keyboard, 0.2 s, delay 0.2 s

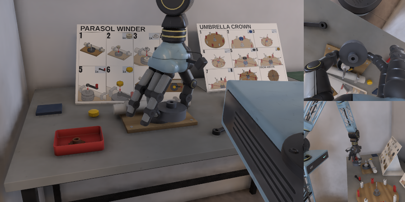R 55 271 657, 0 100 1, -78 0 -63, 78, tips 0 -55 176, 30 107 170, 0 46 178, -30 108 169. Camera 1139, 1 36 93, 100 -2 0

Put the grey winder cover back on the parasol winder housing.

> a11 r12 w35 q2 x15 index 0 0 -1 ring 0 -2 0
